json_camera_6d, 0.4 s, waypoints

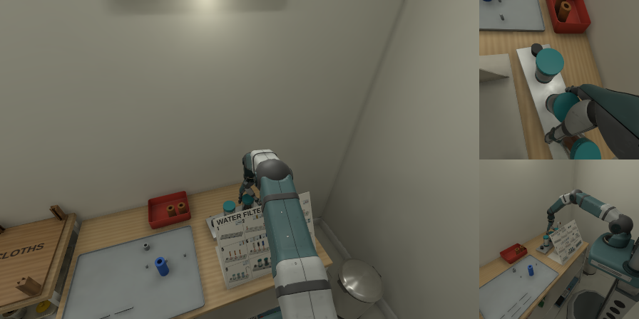R 68 209 1032, 48 85 21, -64 17 75, 96, tips 11 20 128, 25 134 107, 4 145 110. Base. Camera 940, 0 -78 -62
{"arm": {"position": [0.068, 0.209, 1.032], "rotation": [-0.600, 0.498, -0.626, -0.639, 0.173, 0.750], "gripper": 0.096, "thumb": [0.011, 0.020, 0.128], "index": [0.025, 0.134, 0.107], "middle": [0.004, 0.145, 0.110]}, "base": [0.000, 0.000, 0.000]}

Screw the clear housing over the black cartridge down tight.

{"arm": {"position": [0.075, 0.206, 1.044], "rotation": [-0.246, 0.604, -0.758, -0.774, 0.349, 0.529], "gripper": 0.096, "thumb": [0.011, 0.020, 0.128], "index": [0.026, 0.137, 0.104], "middle": [0.004, 0.145, 0.110]}, "base": [0.000, 0.000, 0.000]}
